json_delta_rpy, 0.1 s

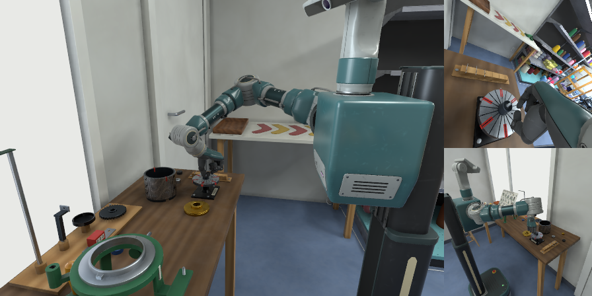R 431 -280 78, -6 -9 -99, -58 -81 11, 0, tips 18 37 106, 19 56 107, 6 44 67, -10 41 60, -22 40 54. Base. Camera 236 613 469, 16 -94 -29, -99 -17 0

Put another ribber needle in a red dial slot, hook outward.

{"arm": {"position": {"x": 1.8, "y": -5.9, "z": 9.3}, "rotation": {"roll": -0.2, "pitch": 0.0, "yaw": 4.4}}}
